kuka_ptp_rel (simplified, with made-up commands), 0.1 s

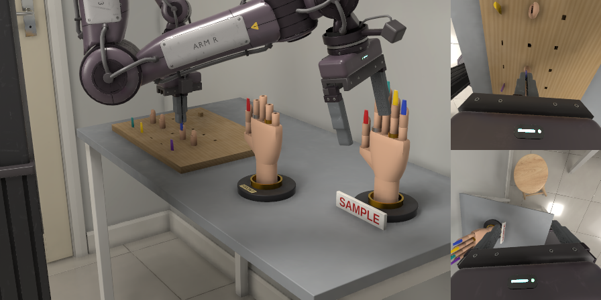R joints -3 2 17 113 13 -97 30, 449 -366 1025, 23 -8 -97, -85 -51 -16, 110. L joints 62 66 -118 89 -36 -11 35, 335 399 828, 0 0 -100, 97 24 0, 3. Torso joints 915. Base. Camera -64 -1261 1346, 28 90 -34, 95 -31 -2

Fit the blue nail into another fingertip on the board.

L: PTP_REL {A1 -0.31, A2 -0.25, A3 -0.02, A4 -0.33, A5 0.30, A6 0.05, A7 -0.03}
L: GRIP(0.0)
